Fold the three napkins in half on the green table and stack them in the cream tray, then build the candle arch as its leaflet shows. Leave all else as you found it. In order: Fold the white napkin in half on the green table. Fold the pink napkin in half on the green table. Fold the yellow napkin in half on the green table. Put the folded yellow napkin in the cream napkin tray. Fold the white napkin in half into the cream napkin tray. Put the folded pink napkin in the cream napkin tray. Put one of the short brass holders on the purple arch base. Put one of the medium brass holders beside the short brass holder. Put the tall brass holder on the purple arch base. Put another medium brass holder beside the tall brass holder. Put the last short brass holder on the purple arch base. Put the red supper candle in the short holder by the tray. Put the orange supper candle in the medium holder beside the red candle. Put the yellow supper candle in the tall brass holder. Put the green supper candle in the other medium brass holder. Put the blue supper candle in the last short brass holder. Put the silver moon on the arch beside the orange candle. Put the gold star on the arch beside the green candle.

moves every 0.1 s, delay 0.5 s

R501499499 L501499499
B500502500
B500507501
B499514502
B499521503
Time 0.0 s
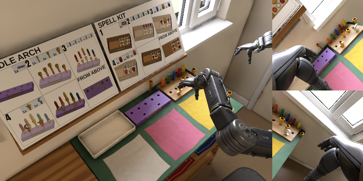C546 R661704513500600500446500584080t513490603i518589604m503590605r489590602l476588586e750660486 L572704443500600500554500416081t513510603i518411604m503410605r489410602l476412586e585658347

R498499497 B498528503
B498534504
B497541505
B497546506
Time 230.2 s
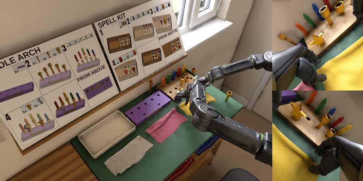C546 R609763505507599492436511576034t512516605i518563605m503563605r489564602l477565592e694692493 L577763478507599491565489425034t512484605i518437605m503437605r489437602l477435592e578691392

R515497484503500502500m500496501l500497500 L514497483t501493498i500505499m500504499r500503500l500503500
R511499488t500502500i500497500m500499500 L510499488501500501500t502482493i499511497m500507498
Rt502517494i500490497m500496498 Lt500501500i500501500m500501500
Rt500498500i500501500m500499500 L503500498t500494498i500504499m500502499
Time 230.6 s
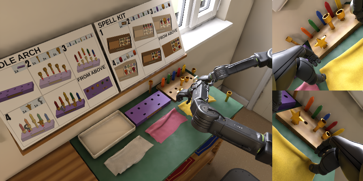C546 R610758503503600497435505576028t513519604i518560605m503561605r489561602l477563592e697690494 L579758476503600496565495424028t512481604i518440605m503440605r489439602l477437592e576689389

Rt499493502 L501500499500500500500t499513504i500494502m500498501
hold
L501499499
R501501498t500501500i500499500r500497500l500496500 L502501499t500502501i500499500r500504500l501503500
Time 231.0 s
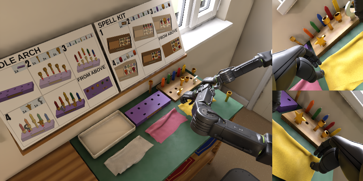C546 R615757498500600501435499576018t513525604i518555605m503556605r489556602l477558592e701688495 L583757471500600500565500424009t514468602i518448604m503445604r489444602l476442592e574688385

R503505497t501511497i500495499m500497499e500500500 L503504498t501490498i500505499m500502500
R505509495t500503500i500498500m500498500l500498500 L504508498t500498500i500502500m500501500r500502500l500502500
R507511494t500506498i500497499m500498499l500499500 L504511497t500493498i500504499m500502500r500501500l500501500
R507512493500499500500t502515494i500492497m500495498 L505513497t501482493i500510497m500505498e501504503
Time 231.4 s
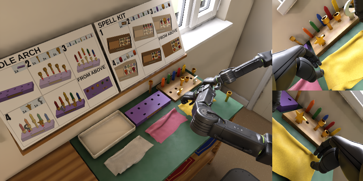C546 R615757498500600501435500576019t513524604i518556605m503555605r489556602l477558592e701688495 L583757470500600500565500424017t513475604i517445605m503445605r489444602l476442592e574688385

R508513493t500501500i500499500m500499500 L506514496t499500500i500501500m500500501
R508513493t501506498i500497499m500498500 L506513497t501494498i500504499m500502499
R509513493t499489504i500504502m500502502 L506513497t499511504i500496502m500499501
R508513494499500500500m500501501 L505512497
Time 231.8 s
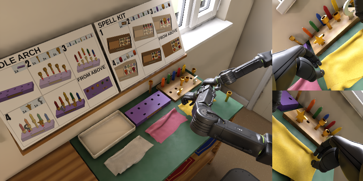C546 R616759497500600500435500576010t513530603i518553605m503553605r489553602l477554592e701688495 L584758470500600500566500424011t513471603i517448605m503446605r489447602l477445592e574688385

R507512494 L504512496i500496501
R505509495 L503509497
hold
hold
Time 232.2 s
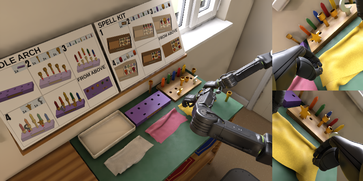C546 R618763495500600500435500576002t513536602i518549604m503551604r489553602l476554592e702691496 L585763469500600500565500424002t513465602i517452604m503448605r489448602l477445592e575690386

L501500499
hold
hold
hold
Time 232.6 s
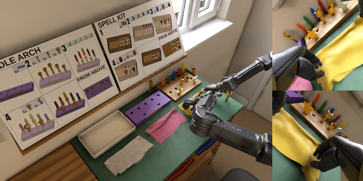C546 R620767493500600500435500576012t513527605i518552605m503552605r489553602l476554592e703693496 L587767468500600500565500424012t512473605i517448605m503448605r489448602l477445592e575693386

R501500499
L500500499
R501501499 L500501499
hold
L501501499
R500501500 L501501499
hold
L501501499
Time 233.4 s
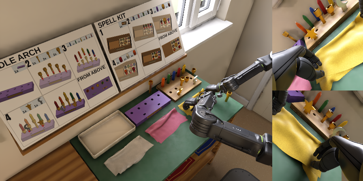C546 R621768493500600499435501576012t513527605i518552605m503552605r489553602l476554592e703694496 L587768468500600500565500424012t512473605i517448605m503448605r489448602l477445592e575693386

R501500499
R501501499 L501501500
hold
R501500499 L501501499
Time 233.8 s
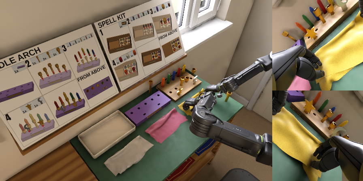C546 R621768493500600499435501576012t513527605i518552605m503552605r489553602l476554592e703694496 L587768468500600500565500424012t512473605i517448605m503448605r489448602l477445592e575693387

R502499497 L502501497
R503500496 L503501495
R504500496 L504501495
R504500495 L505501495
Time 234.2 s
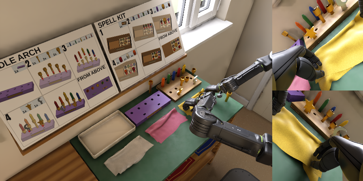C546 R621769493500600499435501576012t513527605i518552605m503552605r489553602l476554592e703694496 L587769468500600500565500424012t512473605i517448605m503448605r489448602l477445592e575694387

R504500495 L505501495
R504500495 L505501494
R504501496 L504501494
R504501496 L504501495
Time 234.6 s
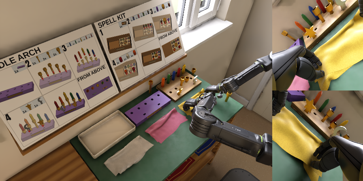C546 R621769492500600500435500576012t513527605i518552605m503552605r489553602l476554592e703694496 L588769467500600500566500424012t512473605i517448605m503448605r489448602l477445592e575694386

R504501496 L505501495
R504501495 L505501495
R504501495 L505500495t501501500
R504501496 L504500495
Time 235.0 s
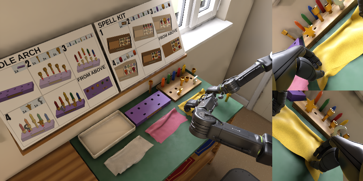C546 R622769491500600500435500576012t513527605i518552605m503552605r489553602l476554592e704695496 L589770466500600500565500424012t512473605i517448605m503448605r489448602l477445592e574694386

R504501496 L504500494t500502500
R504501496 L504501494
R504501495 L505501494t500503500
R504501495 L505501495
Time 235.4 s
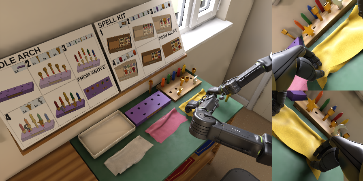C546 R623770489500600500435500576012t513527605i518552605m503552605r489553602l476554592e704695496 L590770465500600500565500424012t512472605i517448605m503448605r489448602l477445592e574695385

R504501495 L505501495
R503501496 L504501495t500503501
Ri500499500 Lt500499500i500502500m500501500r500504500l500505500
R501501498500500500500 Lt501493498i500504499m500502499r500505500l500506500
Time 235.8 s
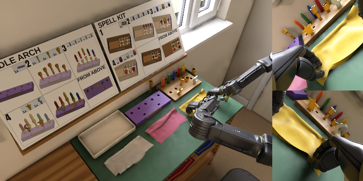C546 R624770488500600500435500576012t513527605i518552605m503552605r489553602l476554592e705695496 L591771463500600500565500424012t513473604i517448605m503448605r489448602l477445592e574695384

Lt501489497i500507498m500504499r500505500
Lt501491497i500505498
Lt500496499l500501500
Ri500498500 Lt500501500i500500501m500501500r500501500l500501500
